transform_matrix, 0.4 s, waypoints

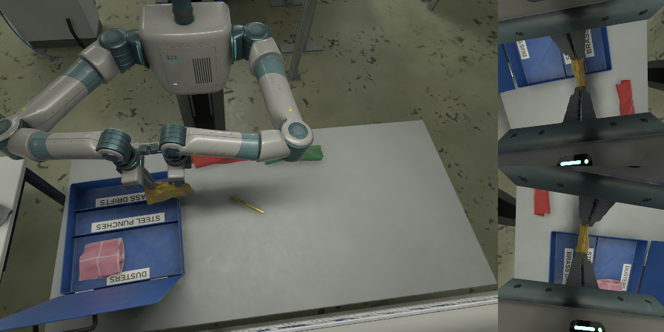R 513 -158 1087, 2 13 -99, 100 2 2, 3. L 514 -68 1088, 3 -12 -99, -100 -2 -3, 4. Base. Camera 952 91 2045, -45 8 -89, 11 99 4
right matrix: -0.018 1.000 0.019 0.513 0.992 0.015 0.128 -0.158 0.128 0.021 -0.992 1.087; gripper: 0.003
left matrix: 0.013 -1.000 0.028 0.514 -0.993 -0.016 -0.120 -0.068 0.120 -0.026 -0.992 1.088; gripper: 0.004
base: 0.000 0.000 0.000

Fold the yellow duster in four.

right matrix: -0.012 1.000 -0.001 0.503 0.991 0.012 0.133 -0.152 0.133 0.000 -0.991 1.087; gripper: 0.000
left matrix: 0.015 -1.000 0.007 0.504 -0.993 -0.016 -0.113 -0.062 0.113 -0.005 -0.994 1.088; gripper: 0.000
